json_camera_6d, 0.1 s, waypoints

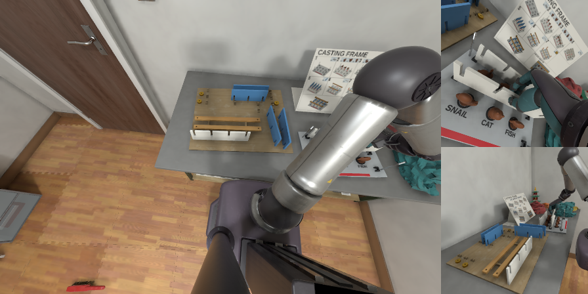R 583 -13 638, 4 44 90, 3 -90 44, 3, tips 14 36 124, 24 54 126, 6 55 126, -10 43 55, -22 42 51. Base. Camera 672, 0 -44 -90
{"arm": {"position": [0.583, -0.013, 0.638], "rotation": [-0.999, -0.014, 0.047, 0.033, -0.899, 0.438], "gripper": 0.003, "thumb": [0.014, 0.036, 0.124], "index": [0.024, 0.054, 0.126], "middle": [0.006, 0.055, 0.126], "ring": [-0.010, 0.043, 0.055], "little": [-0.022, 0.042, 0.051]}, "base": [0.000, 0.000, 0.000]}

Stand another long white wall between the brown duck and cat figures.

{"arm": {"position": [0.583, -0.014, 0.640], "rotation": [-0.998, -0.031, 0.054, 0.051, -0.908, 0.417], "gripper": 0.000, "thumb": [0.015, 0.050, 0.119], "index": [0.023, 0.047, 0.123], "middle": [0.006, 0.048, 0.122], "ring": [-0.010, 0.044, 0.055], "little": [-0.021, 0.041, 0.051]}, "base": [0.000, 0.000, 0.000]}
